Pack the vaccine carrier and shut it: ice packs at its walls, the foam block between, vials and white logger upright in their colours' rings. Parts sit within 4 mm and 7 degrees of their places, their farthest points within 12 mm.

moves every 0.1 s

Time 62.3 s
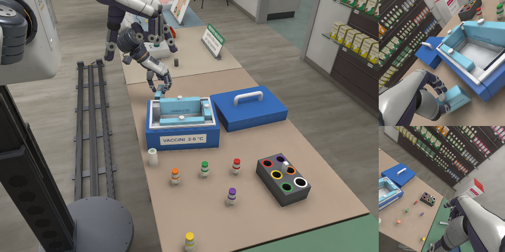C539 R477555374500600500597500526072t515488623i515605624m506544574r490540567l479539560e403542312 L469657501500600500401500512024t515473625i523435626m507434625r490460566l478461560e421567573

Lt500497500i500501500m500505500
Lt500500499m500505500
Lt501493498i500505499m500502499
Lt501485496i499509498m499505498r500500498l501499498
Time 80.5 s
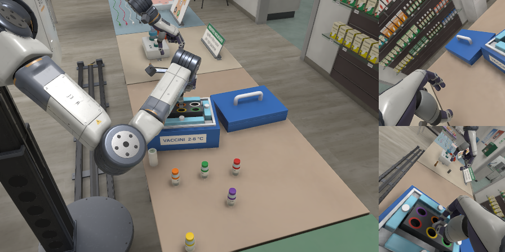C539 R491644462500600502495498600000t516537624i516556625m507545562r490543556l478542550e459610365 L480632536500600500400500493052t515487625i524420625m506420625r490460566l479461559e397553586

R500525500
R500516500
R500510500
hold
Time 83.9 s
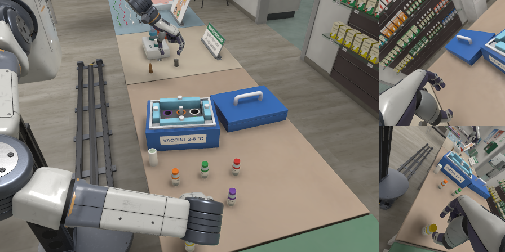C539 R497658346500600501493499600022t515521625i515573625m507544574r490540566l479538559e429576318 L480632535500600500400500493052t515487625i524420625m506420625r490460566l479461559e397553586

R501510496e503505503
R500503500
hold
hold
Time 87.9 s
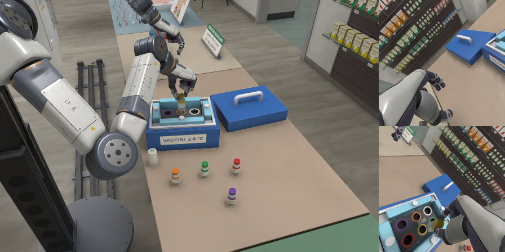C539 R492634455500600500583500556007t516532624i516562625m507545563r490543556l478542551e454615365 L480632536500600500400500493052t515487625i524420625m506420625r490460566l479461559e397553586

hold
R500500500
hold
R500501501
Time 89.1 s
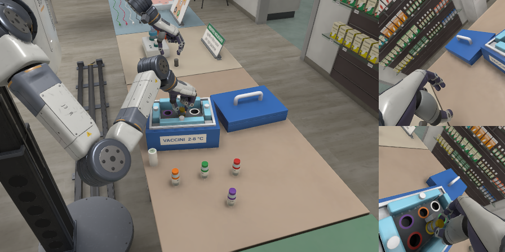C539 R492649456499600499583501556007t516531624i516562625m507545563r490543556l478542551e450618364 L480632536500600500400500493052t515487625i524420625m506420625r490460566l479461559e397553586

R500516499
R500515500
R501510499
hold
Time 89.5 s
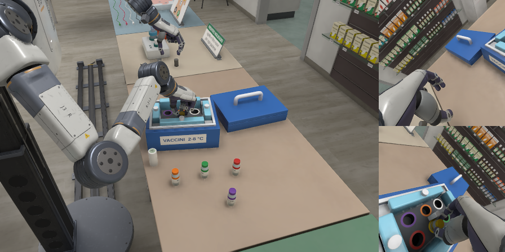C539 R492653456499600499583501556007t516531625i516562625m507545563r490543556l478542551e448620364 L479632536500600500400500493052t515487625i524420625m506420625r490460566l479461559e397553586

hold
R500503500
Rt501509497i501492498
R500502500t500503499i500497499
R500501500t500499500i500501500
R500500500t500497500i500503500
R500498500t500495500i500505500
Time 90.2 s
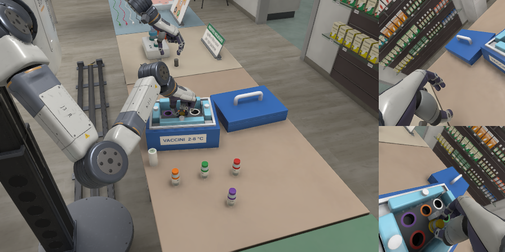C539 R492653456499600499583501556010t515529624i515564625m507545563r490543556l478542551e448620364 L480632536500600500400500493052t515487625i524420625m506420625r490460566l479461559e397553586

R500490499t500489500i500511500m500498503r500498504l500499504
R500481497t500492500i500508500m500499506l500499503
R500472488m499500506r500498507l501498505
R498467475m499500506l500500503
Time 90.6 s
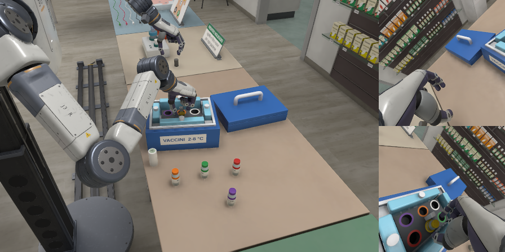C539 R492646454499600499583501556023t515520624i515573625m507544568r490541560l478540554e450618362 L480632536500600500400500493052t515487625i524420625m506420625r490460566l479461559e397553586

R496475458m500500506r500500504l500500503
R495487445r500500502l500500502
R494497438m500500502r500500502e474464438
R494502436501500500500r500500502l500500501e469454436
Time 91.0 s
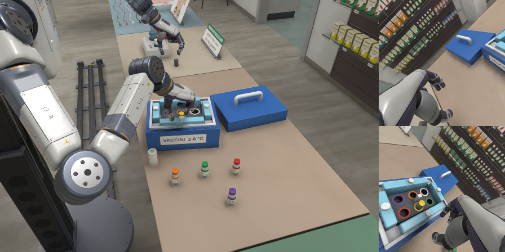C539 R490639433499600499583501556024t515520624i515573625m506544574r490540565l478540558e443607342 L480632536500600500400500493052t515487625i524420625m506420625r490460566l479461559e397553586

R494513435t500501500l500500501
R494525438
R496536446
R497541456l501500501
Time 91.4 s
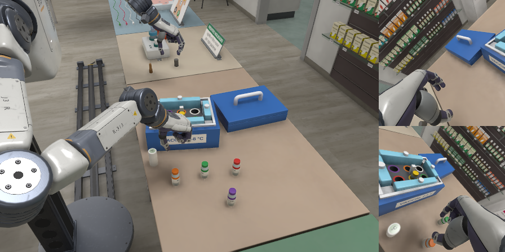C539 R487649408500600500583500556023t515521624i515573625m506544574r490541566l478540559e429586321 L480632536500600500400500493052t515487625i524420625m506420625r490460566l479461559e397553586

R498535472
R499523487500500499500l501499501
R500511497
R499504500
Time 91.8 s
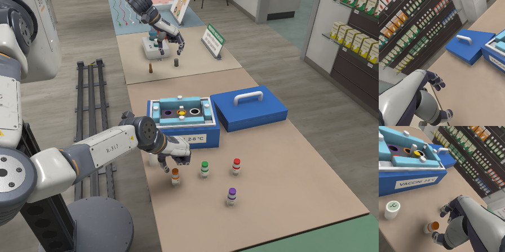C539 R487659400500600500583500556023t515521624i515573625m506544574r490541566l479539560e426583319 L480632536500600500400500493052t515487625i524420625m506420625r490460566l479461559e397553586

hold
R500500500
R500501500t500505500i500496500
R501506500
R501511499500501501500t499505500i499496500
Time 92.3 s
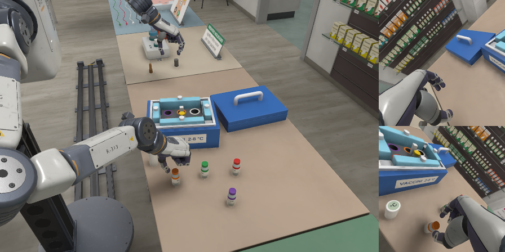C539 R487660400500600500583500556018t516524624i516571625m506543574r490541566l479539560e426584319 L480632536500600500400500493052t515487625i524420625m506420625r490460566l479461559e397553586

R500513499t499504500i499496500
R500512500500500500500t500504500i500496500
R500508500t500504500i500495500
Rt500504500i500495500
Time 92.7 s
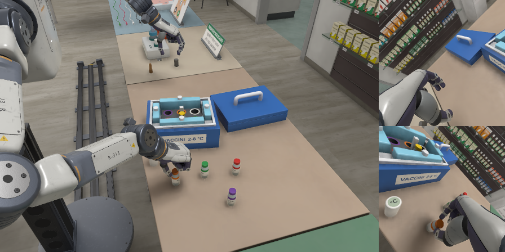C539 R487665400500600500583500556011t515529624i515566625m506543574r490541566l479539560e425587320 L480632536500600500400500493052t515487625i524420625m506420625r490460566l479461559e397553586

Rt500504500i500495500
Rt500504500i501495500
Rt500503499i500496499
Rt501507497i501493497m500500498r500500498l500500498
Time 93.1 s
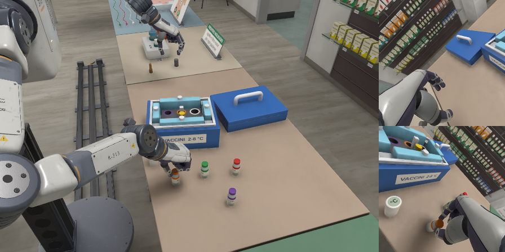C539 R487665400500600500583500556007t515531625i515563626m506543574r490541566l479539560e425587320 L480632536500600500400500493052t515487625i524420625m506420625r490460566l479461559e397553586

Rt501511496i502489496m500500497r500500497
Rm500500497r500500497l501500497
Rm500500497r500500497
R500494501m500500497r500500497l501501497
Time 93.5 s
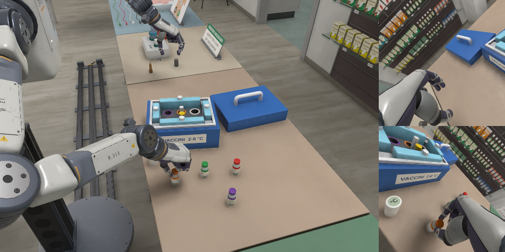C539 R487665400500600500583500556006t515532624i516562625m506544570r490540563l479539557e425587320 L480632536500600500400500493052t515487625i524420625m506420625r490460566l479461559e397553586

R500486503m500500497r500500497
R501473510
R502462521m500500497r500500497l500500498
R503455537
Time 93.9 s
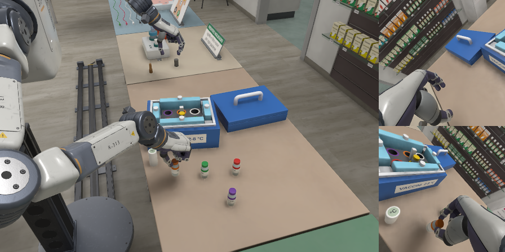C539 R487655404500600500583500556006t515532624i516562625m506544567r490540560l479540554e427585320 L480632536500600500400500493052t515487625i524420625m506420625r490460566l479461559e397553586

R503453550m500500497r500501497l500500498
R503453556
R503456558t502510497m500501498l500501499e541539549
R503466559e544535557
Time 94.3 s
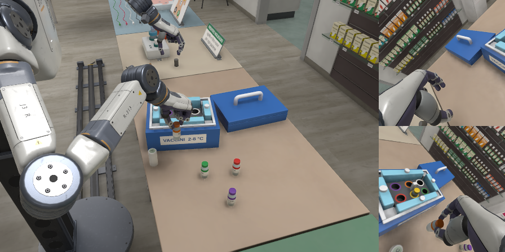C539 R489636426500600500583500556006t515532624i516562625m506544564r490541557l479540552e440601335 L480632536500600500400500493052t515487625i524420625m506420625r490460566l479461559e397553586

R504477559m500501499r499501499l500501499
R504489559
R504497559
R503505556
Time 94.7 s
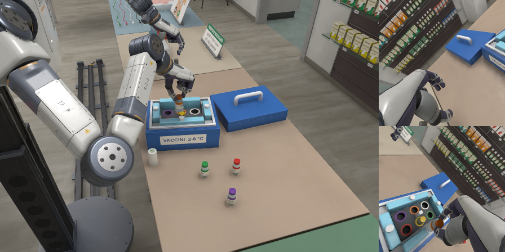C539 R490629451499600500583501556007t516532624i516562625m506545563r490542556l478541551e455612361 L480632536500600500400500493052t515487625i524420625m506420625r490460566l479461559e397553586

R502510549
R501512536
R501510523
R501506510
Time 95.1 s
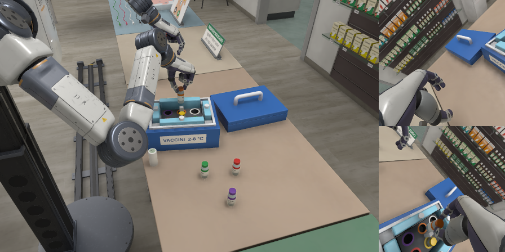C539 R491634467499600499583501556007t516532624i516562625m506545563r490542556l478541551e459616377 L480632536500600500400500493052t515487625i524420625m506420625r490460566l479461559e397553586

hold
hold
hold
R500509500501500499500
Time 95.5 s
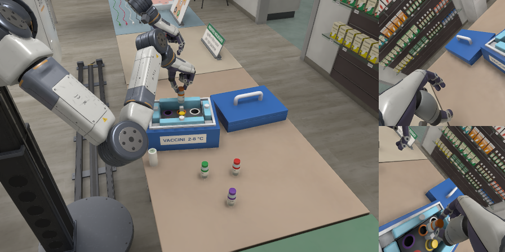C539 R492634468500600500583500556007t516532624i516562625m506545563r490542556l478541551e459616377 L480632536500600500400500493052t515487625i524420625m506420625r490460566l479461559e397553586

R500518499
R500526499500500499500
R500527499
R500524499e493504494
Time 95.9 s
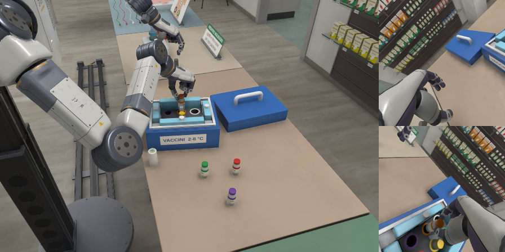C539 R492643468501600500583499556007t516532624i516562625m506545563r490542556l478541551e455619375 L480632536500600500400500493052t515487625i524420625m506420625r490460566l479461559e397553586

R500518500
R501515500
R499516500
R499516500
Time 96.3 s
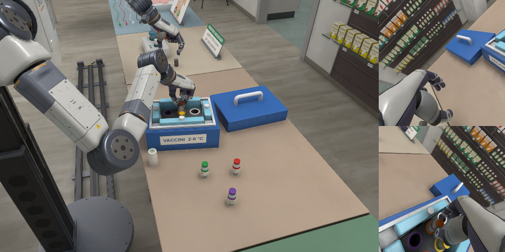C539 R492650468501600501583499556007t516532624i516562625m506545563r490542556l478541551e453620374 L480632536500600500400500493052t515487625i524420625m506420625r490460566l479461559e397553586

R500515500
R500510500
R500505500
hold
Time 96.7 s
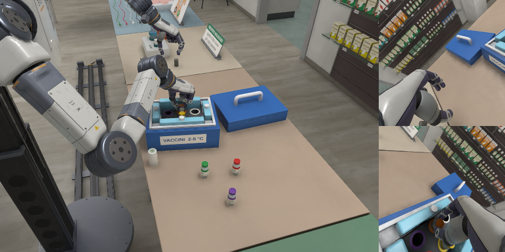C539 R491653468501600501583498556007t516532624i516562625m506545563r490542556l478541551e451621374 L479632536500600500400500493052t515487625i524420625m506420625r490460566l479461559e397553586

hold
Rt501505499i500495499
R500502499t500501500i500499500
R500500499t500498500i500502500
R501499500t500496500i500504500
R501492500t500491500i500508500m500500502r500499502l500499501
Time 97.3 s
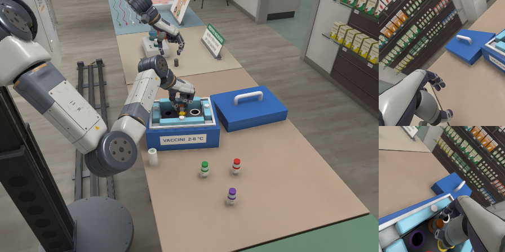C539 R492653468501600500583499556012t516528624i516566625m506545563r490542556l478541551e451621374 L480632536500600500400500493052t515487625i524420625m506420625r490460566l479461559e397553586

R501484498t500491500i500508500m500499507r500497503l501497503
R503474490m500498508r500499506l500499505
R506471479i499502500m500499507r500500504l500499504
R511477465m500500504r500500503
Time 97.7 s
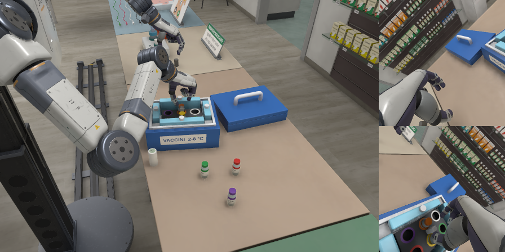C539 R493643462501600500583499556022t515521624i515573625m506543572r490540562l478539556e454618371 L480632536500600500400500493052t515487625i524420625m506420625r490460566l479461559e397553586

R514489453m500500503r500500502l501500502e497481457
R517496445r500500502e491477449
R518499443500500501500r500500502l501500502
R518501442r500500502
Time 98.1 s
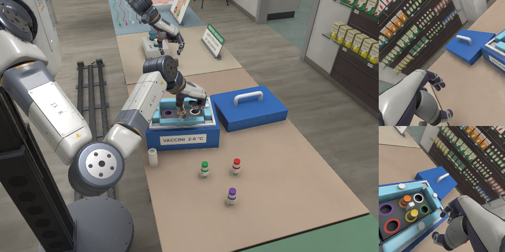C539 R500641439501600500583499556023t515520624i515573625m506543574r490540564l479539558e450609351 L480632535500600500400500493052t515487625i524420625m506420625r490460566l479461559e397553586

R517504443r500500502l500500502
R518513442
R517523445
R515533453
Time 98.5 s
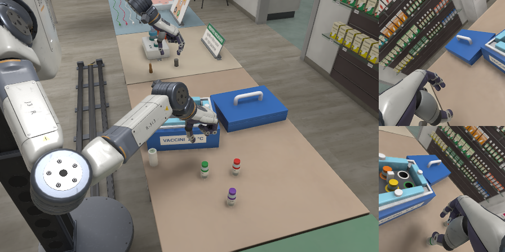C539 R507648415500600500583500556023t515520624i515573625m506543574r490540566l478539560e442598334 L480632536500600500400500493052t515487625i524420625m506420625r490460566l479461559e397553586

R512537463
R507531478
R503520490
R500510498
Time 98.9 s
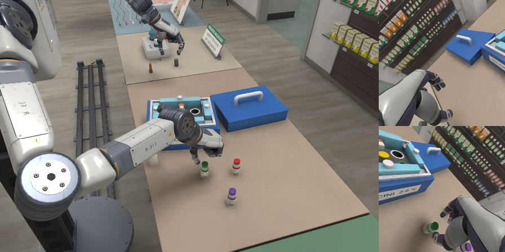C539 R510659407500600500583500556023t515520624i515573625m506543574r490540566l478539560e437597330 L480632536500600500400500493052t515487625i524420625m506420625r490460566l479461559e397553586

hold
hold
hold
R501506500t499504500i500496500
R501512500499499501500
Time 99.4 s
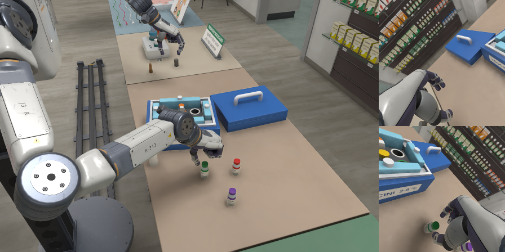C539 R510660407501600500583499556021t515521624i515572625m506543574r490540566l478539560e437597331 L480632536500600500400500493052t515487625i524420625m506420625r490460566l479461559e397553586

R500514500i500496500
R500512500500500500500t500503500i500496500
R500508500i500496500
Rt500503500i500496500
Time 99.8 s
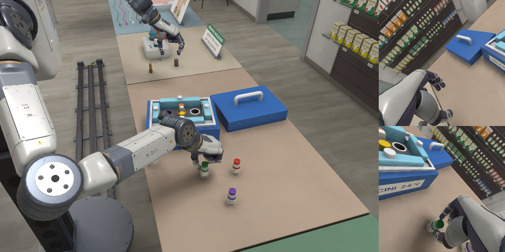C539 R510665407500600500583500556015t515525624i515567625m507543574r490540566l478539560e437599332 L480632536500600500400500493052t515487625i524420625m506420625r490460566l479461559e397553586

Rt500503500i500496500
Ri500495500
Rt500503500i500495500
Rt500503500i501495500
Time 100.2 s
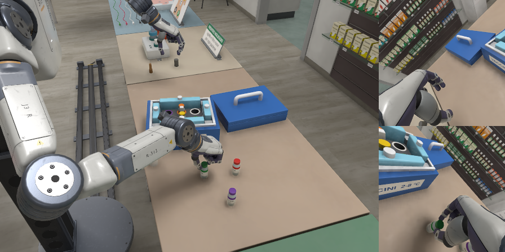C539 R510665407500600500583500556010t515528624i515562626m507543574r490540566l478539560e437599332 L480632536500600500400500493052t515487625i524420625m506420625r490460566l479461559e397553586

Rt500499500i500499499
Rt501504499i501495498m500500499r500500499l500500499
R500499500t501509498i501491497m500500497r500500497l501500497
R500491501t501511497i501490497
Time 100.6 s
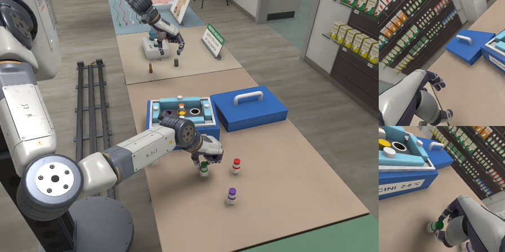C539 R510665407500600500583500556008t515528624i516560625m507543573r490540565l478539558e437599332 L480632536500600500400500493052t515487625i524420625m506420625r490460566l479461559e397553586

R500481504m500500497r500500497l501501497
R499466515t501511497m500500497r500500497l501501497
R497454529m500500497
R495448546m500500497r500500497l500500498e525505520
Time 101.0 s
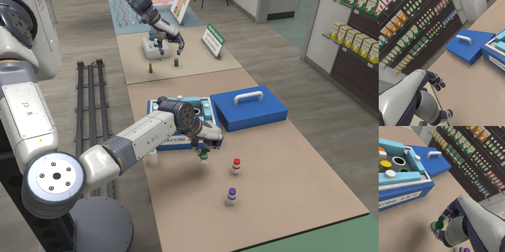C539 R509652413500600500583500556008t515529624i516560625m507544569r490540561l479540555e440598333 L480632535500600500400500493052t515487625i524420625m506420625r490460566l479461559e397553586

R494447558
R493454563m500500497r500501497l500500498
R493463564
R493482561m500500497r500501498l500501498
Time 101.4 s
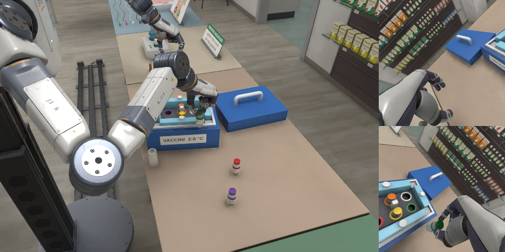C539 R507633438500600500583500556008t515529624i516560625m507544566r490541558l479540553e454604350 L480632536500600500400500493052t515487625i524420625m506420625r490460566l479461559e397553586

R495499555
R495511541
R497515526m500501498r500501499l500501499
R498512511
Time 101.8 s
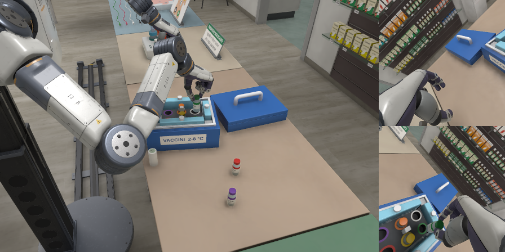C539 R505635456500600499583501556008t515529624i516560625m507544564r490541557l478541551e460610366 L480632536500600500400500493052t515487625i524420625m506420625r490460566l479461559e397553586

R499505504
Rr499502499
hold
R500501500
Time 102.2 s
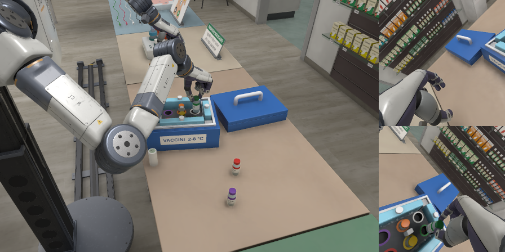C539 R505636457500600500583500556008t515529624i516560625m507545562r490543555l478542551e460611367 L480632536500600500400500493052t515487625i524420625m506420625r490460566l479461559e397553586

R502507499500500501500
R502514498501500502500
R501519499
R501521499
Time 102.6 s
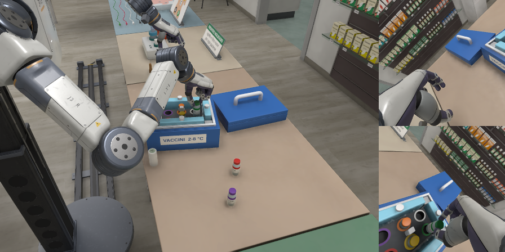C539 R505642457498600501583501556008t515529624i516560625m507545562r490543555l478542551e458612367 L480632536500600500400500493052t515487625i524420625m506420625r490460566l479461559e397553586

R500520500
R500516500
R500515501
R500516500
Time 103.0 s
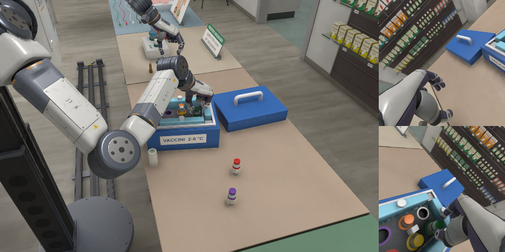C539 R505649457498600501583501556008t515529624i516560625m507545562r490543555l478542551e456614366 L480632536500600500400500493052t515487625i524420625m506420625r490460566l479461559e397553586

R500517500
R500515500e498501499
R500510500
hold
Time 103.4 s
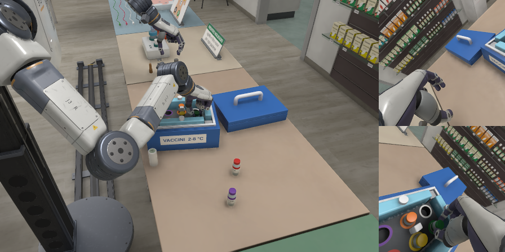C539 R505653457498600501583501556008t515529624i516560625m507545562r490543555l478542551e455615366 L479632536500600500400500493052t515487625i524420625m506420625r490460566l479461559e397553586

hold
R501503499t501505499i501495499
R501502499t500499500i500499500
R501501499t500498500i500502500
R501499499t500496500i500504500
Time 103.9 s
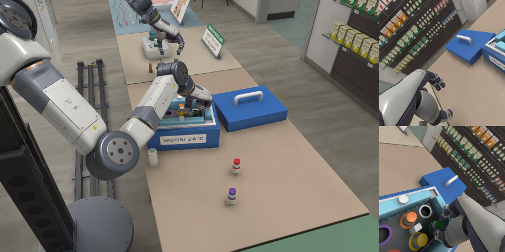C539 R505653457498600501583501556011t515527624i516561625m507545562r490543555l478542551e455615366 L480632536500600500400500493052t515487625i524420625m506420625r490460566l479461559e397553586

R500492499t500492500i500512500m500500502r500499502l500499501
R501484500i499514500m500499507r501496504l501498505
R502474498t500497500i499512500m499499509r500499505l500499504
R504470494499501500500m499499507r500499503l501498504
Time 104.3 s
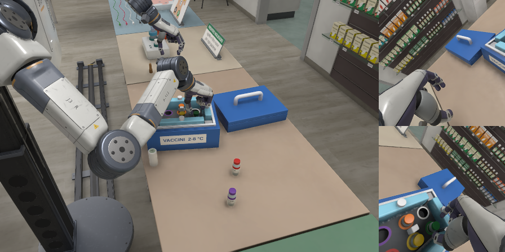C539 R506647456498600501583501556023t515520624i515574625m507543569r490541559l478540554e457613366 L480632536500600500400500493052t515487625i524420625m506420625r490460566l479461559e397553586

R510478484499503500500i500500501m500500505r500501504l501499504
R518488472500505500500m500500503r500500504l501499504
R525496460500506500500i500497500
R531499452500507499500r500500502
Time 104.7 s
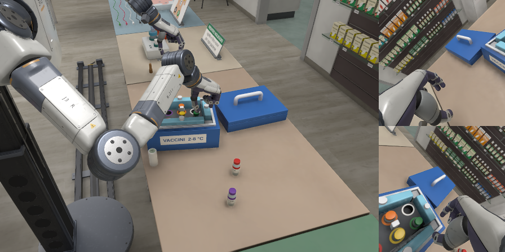C539 R512641446498600500586501551023t515521624i515574626m506543574r490541564l479539559e457609359 L480632536500600500400500493052t515487625i524420625m506420625r490460566l479461559e397553586

R533501449500508499500
R532504449500509500500r500499501
R532513450500509500500r500499501
R531523451500508499500
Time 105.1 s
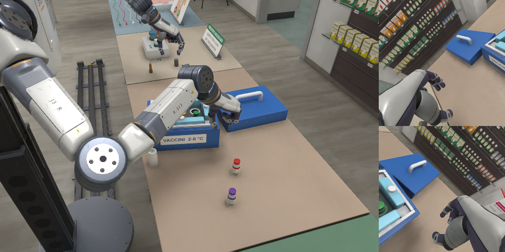C539 R526643424499600500592501540022t515521624i515573625m506543574r490540565l479539559e453604349 L480632536500600500400500493052t515487625i524420625m506420625r490460566l479461559e397553586

R527533458500506499500e492497488
R521538466499505499500
R513532480499504499500
R505521492
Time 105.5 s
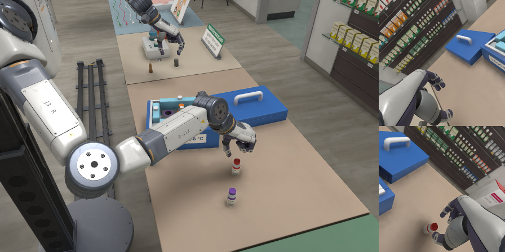C539 R535657410500600500594500533022t515521624i515573625m506543574r490540566l479539559e450605346 L480632535500600500400500493052t515487625i524420625m506420625r490460566l479461559e397553586

R501510498
R500503500500500500500
hold
hold
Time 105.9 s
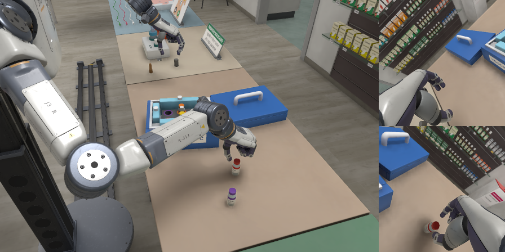C539 R535659410500600500595500533022t515521624i515573625m506543574r490540566l479539559e450605347 L480632536500600500400500493052t515487625i524420625m506420625r490460566l479461559e397553586

R500505500t500504500i500495500
R500511499
R500514499i500495500
R500512500t500503501i500495500
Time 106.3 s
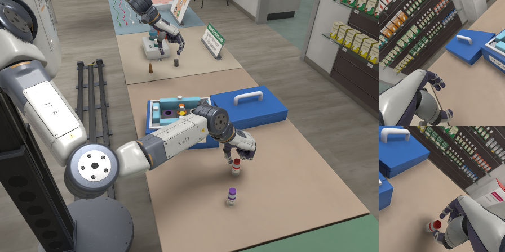C539 R535663409500600500595500533017t515524624i515569625m506543574r490540566l479539559e450607347 L480632536500600500400500493052t515487625i524420625m506420625r490460566l479461559e397553586

R500508501i500495500
Rt500503500i500495500
Rt500505500i500495500
Rt499505500i500495500
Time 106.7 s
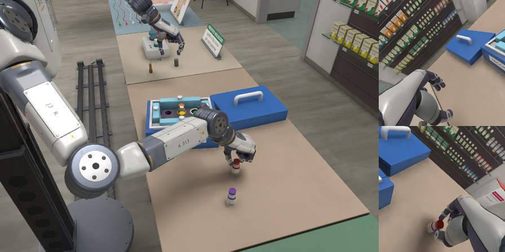C539 R535665409500600500595500533010t515528624i515563626m506543574r490540566l479539559e449607348 L480632536500600500400500493052t515487625i524420625m506420625r490460566l479461559e397553586

Rt500505500i501495500
Rt500503499i500496499
Rt501507497i501493497m500500498r500500499l500501499
Rt502511497i502489496m500500497r500500497l501500497
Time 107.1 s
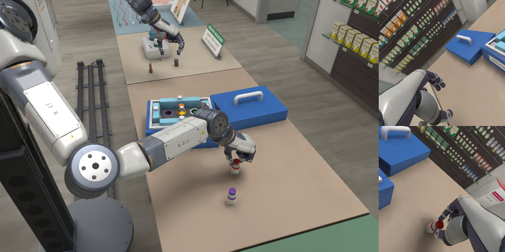C539 R535665409500600500595500533008t515529624i515561626m506543574r490540565l479539559e449607348 L480632536500600500400500493052t515487625i524420625m506420625r490460566l479461559e397553586

R500499500m500500497l501500497
R499492500t501512497m500500497r500500497l501500497
R498482501500499500500i501489497m500500497r500500497
R491468508500497500500m500500497r500500497l500500498
